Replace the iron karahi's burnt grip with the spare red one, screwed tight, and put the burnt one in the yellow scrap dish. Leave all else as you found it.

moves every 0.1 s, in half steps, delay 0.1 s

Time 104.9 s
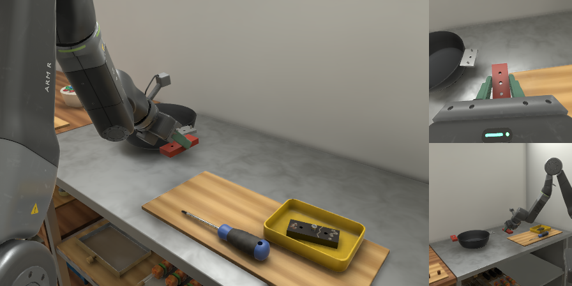C524 R480588446551567553572501430037e449475361

R454482571493514505500
R457504563491508508500
R466518549492504510500
R483514528
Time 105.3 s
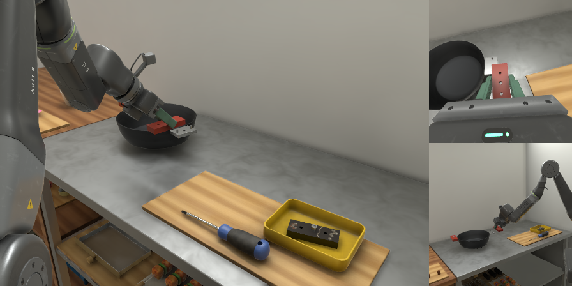C524 R470583461554571545564500423037e439480368

hold
R502498498
hold
hold
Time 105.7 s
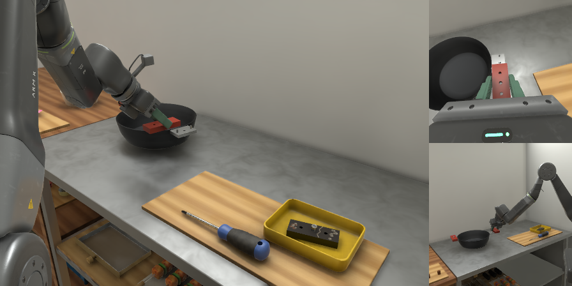C524 R468585465552573543564500423037e437482371

hold
hold
R512500508
R524500518
R536502528
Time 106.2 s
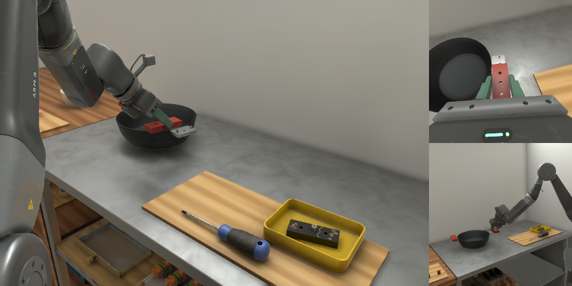C524 R469585466552573544564500423037e437482372

R542504531
R543504533502500498500
R540504529
R531506523
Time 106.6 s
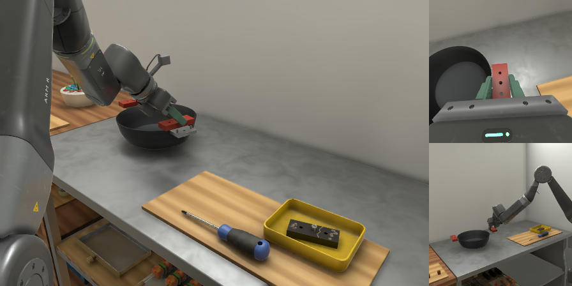C524 R478586473553573544564500423037e441486376

R521510512502500500500
R511512506
R504512499
R500512498
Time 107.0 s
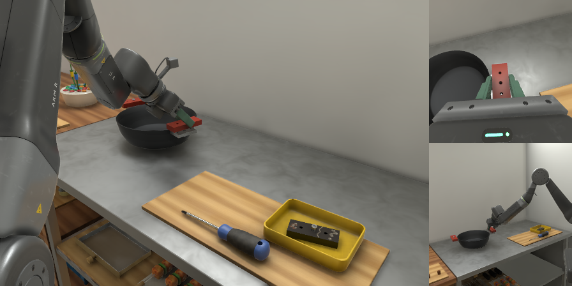C524 R482589476553572544564500423037e443489380

R500512498
R500510498
R500506498
hold
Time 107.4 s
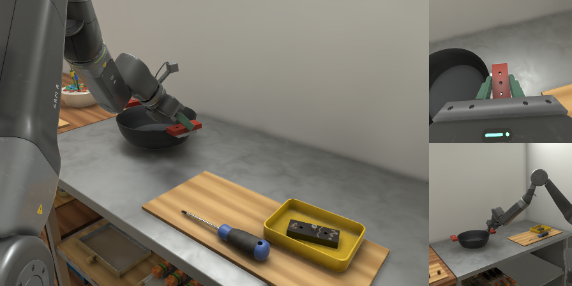C524 R481591476553572544564500423037e444490381

hold
R502502498500500500511
hold
hold
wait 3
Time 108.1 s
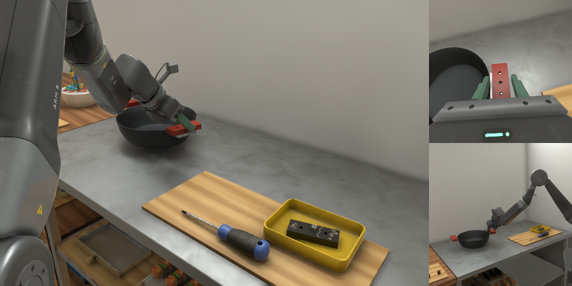C524 R481592476553572544564500423048e444490381

hold
hold
R499480494
R500462490500500502500
R509452474499502504500
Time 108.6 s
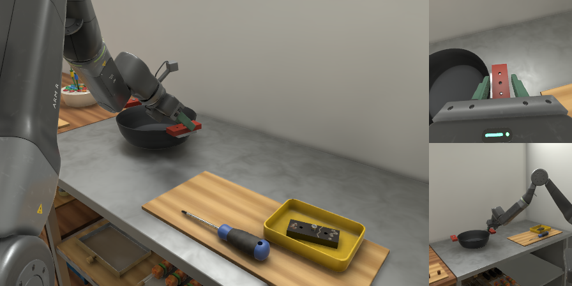C524 R481589476553572544564500423048e444490381

R525456457495506507500
R543466437492508512500
R557480422490510514500
R566494415489510516500
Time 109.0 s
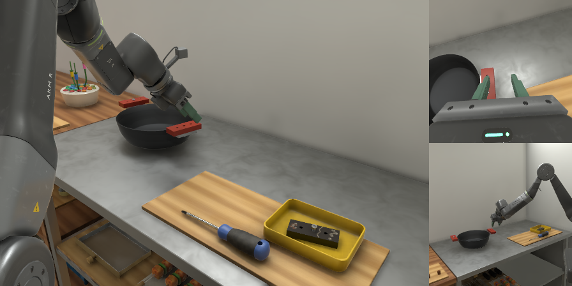C524 R488581466550577539561501420048e445482372

R565506413487510519494
R565516413487508519500
R565520413487508517500
R565522413484510515494
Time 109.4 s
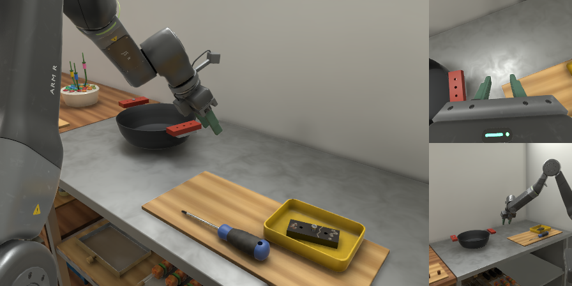C524 R502583447541586529555502417042e452477363

R563522413486510515500
R563520411487508517494
R563516411487508517500
R563514411489508516495
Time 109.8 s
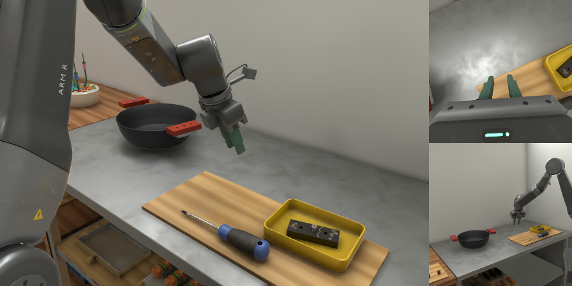C524 R515588429532593518550500413030e459475358

R563512411489508516500
R563512411489508518500
R561516414491508518500
R561518414491508518500
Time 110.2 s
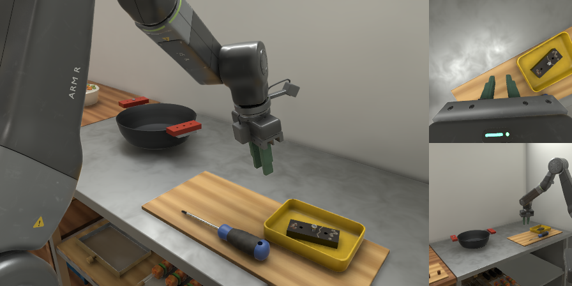C524 R529591410520598509545499411025e468474353

R559520414491506518500
R559522414491506518500
R556522417493506516500
R548518428494504513500
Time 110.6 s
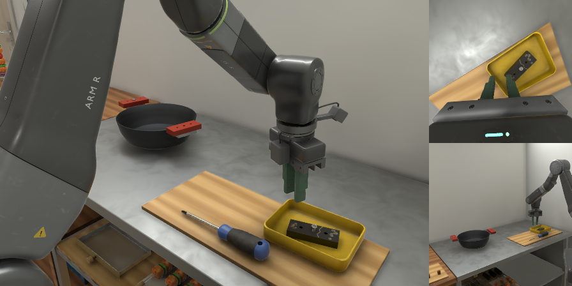C524 R542596392507600503541500409025e479476350

R535512445496502511500
R518506466497502507500
R506502487498502502500
hold
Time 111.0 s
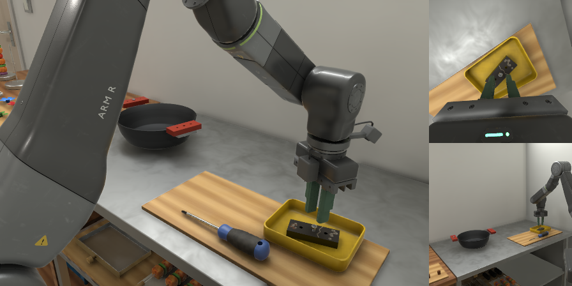C524 R548598383500600500539500408025e487479348

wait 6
R498498498
hold
hold
R498506498
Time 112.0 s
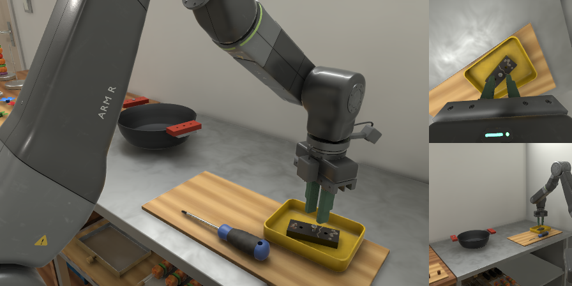C524 R548599383500600500539500408025e487479348

R498514498
R498520498
R498522498
R498520498
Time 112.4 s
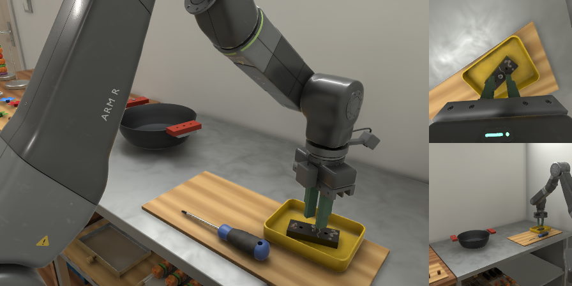C524 R548602383500600500539500408025e489480349

R498514498
R498506498
hold
hold
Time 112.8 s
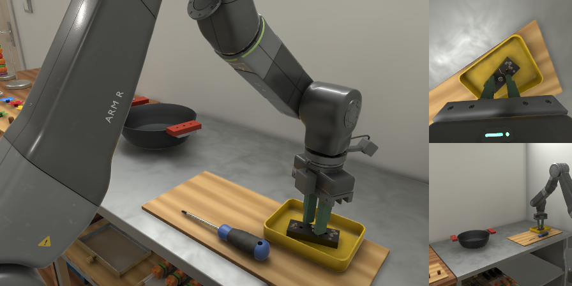C524 R548605383500600500539500408025e490481351

R500498498500500500494
hold
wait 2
R498498498500500500494
hold
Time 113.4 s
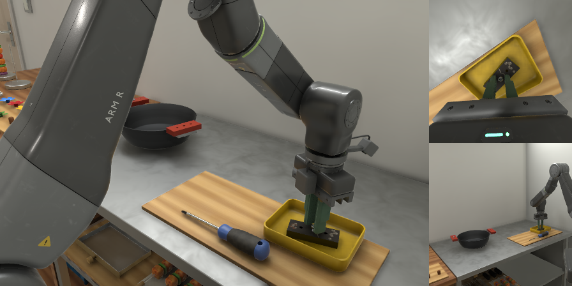C524 R548605383500600500539500408013e490481351

R498500498500500500496
hold
hold
R498500498500500500497
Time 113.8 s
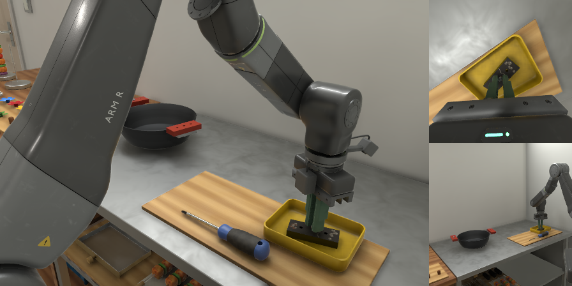C524 R548605383500600500539500408010e490481351

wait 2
R500492498
R500484498
R498474498
R494466501
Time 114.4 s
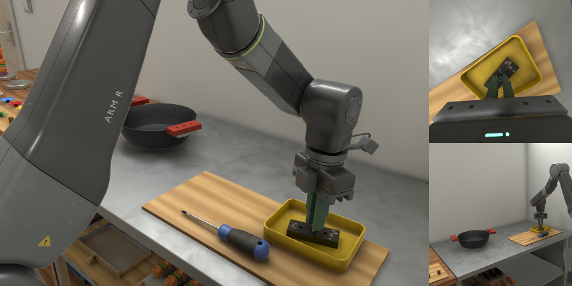C524 R548603383500600499539500408010e490481350

R485460517500498500500
R474458535500496500500
R459462556500494500500
R446466571498492502500
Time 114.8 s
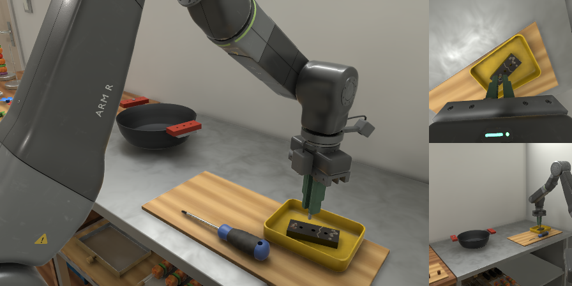C524 R545596387500600499540500408010e485478349

R439472580498492502500
R436476583500492502500
R436478583500492502500
R436482583500492502500
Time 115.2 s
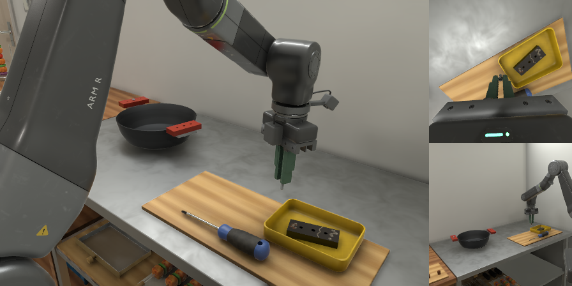C524 R533590403499600499545499411010e478477354

R436486585500492502500
R434488585500492500500
R434488583500492500500
R436488583500492502500
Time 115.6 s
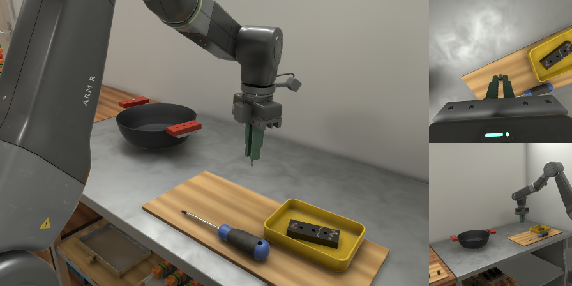C524 R520587422498600498551499414010e471479361

R436486583502492502500
R434484583502492500500
R434480583502492500500
R436482583502492500500
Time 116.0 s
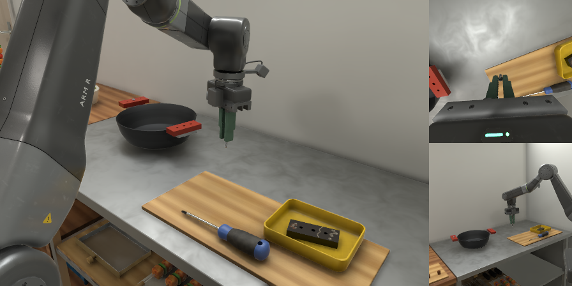C524 R506584440498600498556499417010e465483370

R436484583502492500500
R436488583502492500500
R436496583504492499500
R438504581504494499500
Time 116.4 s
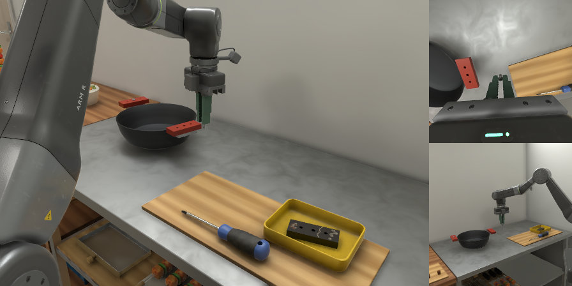C524 R492581458499600498560499420010e459490379

R445508567502494500500
R456508551
R476504527502498500500
R493502507
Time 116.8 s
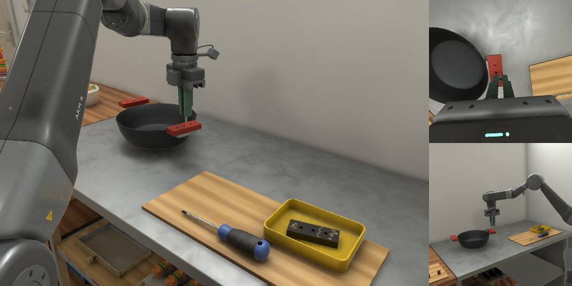C524 R480582473500600500564500423010e454498388

hold
R502498498500500500500
R500498498
hold
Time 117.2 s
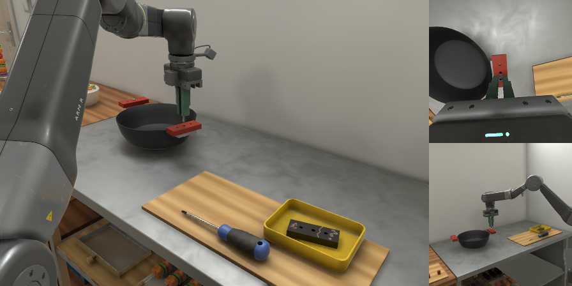C524 R479582475500600500564500423010e453499389

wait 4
R502500498
hold
hold
R502498498
hold
hold
R500504498
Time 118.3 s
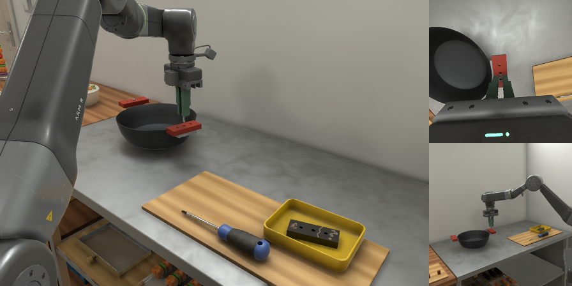C524 R480583475500600500564500423010e453499389

R500510498
R500516498
R500518498
R500518498
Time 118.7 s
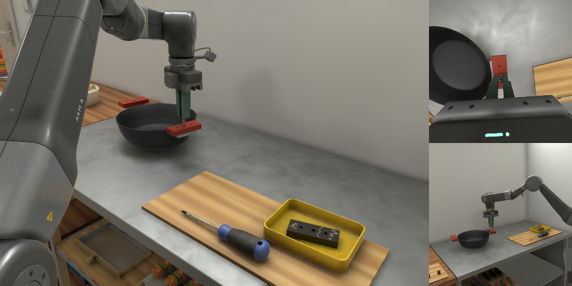C524 R479585475500600500564500423010e453499389

R502516498
R502514498
R502510498
R500506498
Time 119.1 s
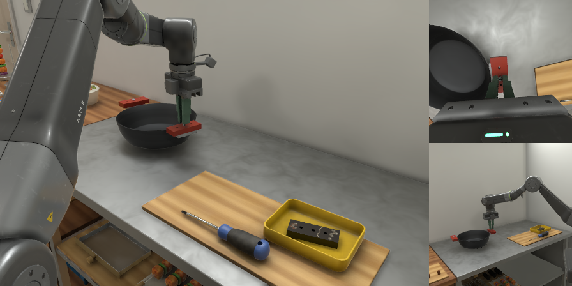C524 R480589475500600500564500423010e453500390

R500504498
R500502498
hold
hold
R500502498500542500500
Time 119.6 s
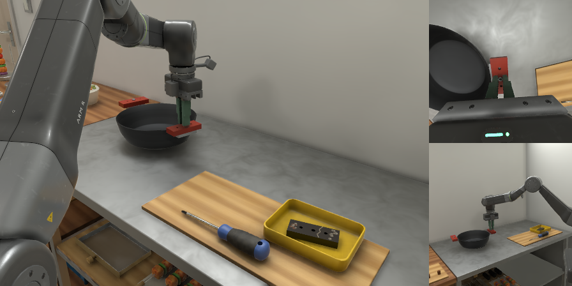C524 R480589475500600500564500423010e453501391

R500502498500586500500
R500502498500604500500
R500502498500606500500
R502502498500608500500
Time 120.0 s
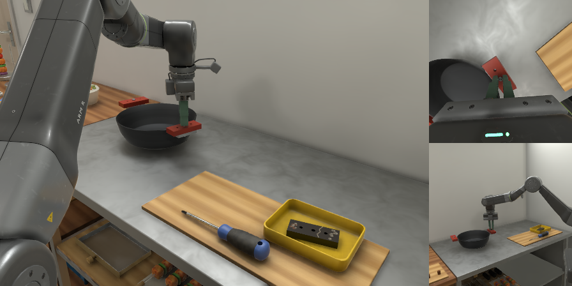C524 R479589475500600500511500401010e453501391

R502502498500608500500
R502502498500606500500
R502502498500606500500
R502502498500606500500
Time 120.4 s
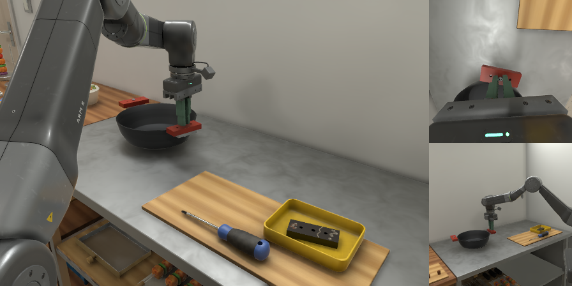C524 R480589475500600500438500421010e453501391

R502502498500606500500
R502502498500606500500
R502502498500608500500
R501502496500608500500
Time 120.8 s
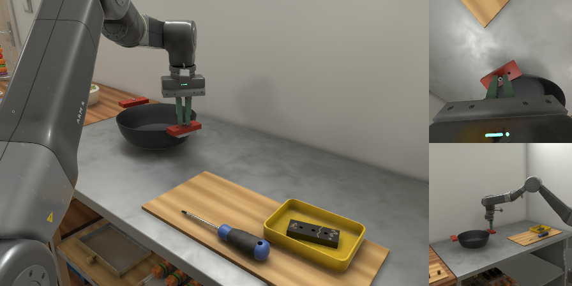C524 R480590475500600500401500487010e453501391

R501502496500606500500
R501502496500606500500
R501502496500606500500
R501502496500606500500
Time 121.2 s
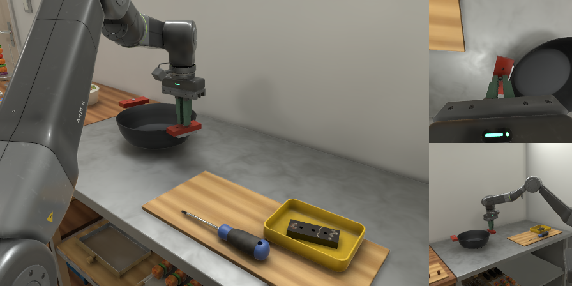C524 R480590475500600500420500560010e453501391

R501502496500608500500
R501502496500608500500
R499502496500606500500
R499502496500606500500
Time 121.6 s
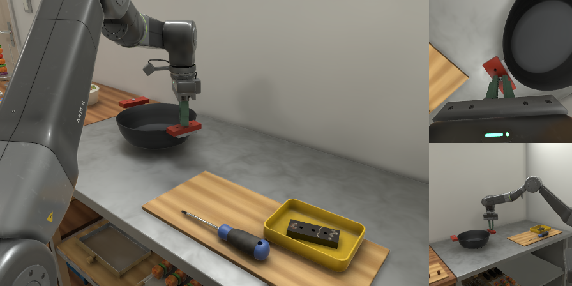C524 R480590475500600500485500599010e453501390

R499502496500600500500
R499502496500564502500
hold
hold
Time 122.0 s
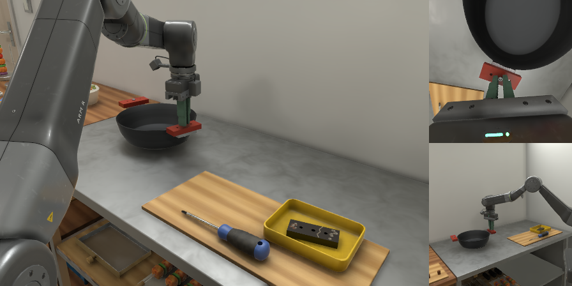C524 R480590475500600500540500592010e453501390

hold
R499502496498502500516
hold
R499502496500500500500
hold
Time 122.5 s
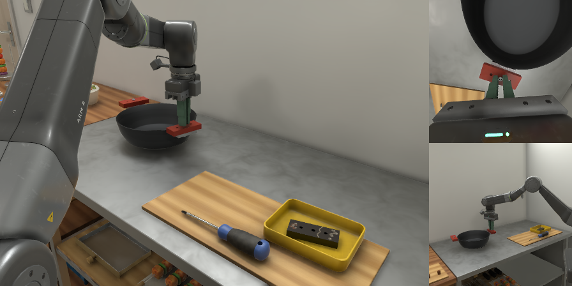C524 R480590475500600500541500591010e454501391

hold
hold
hold
hold
R503482495
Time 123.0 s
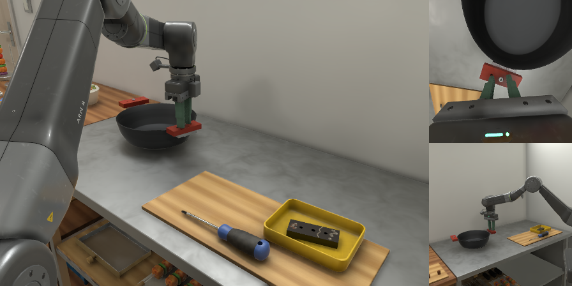C524 R480590474500600500541500591026e453501390

R508466486500500502500
R516460467503500508500
R524466445506500513500
R535474424509502517500
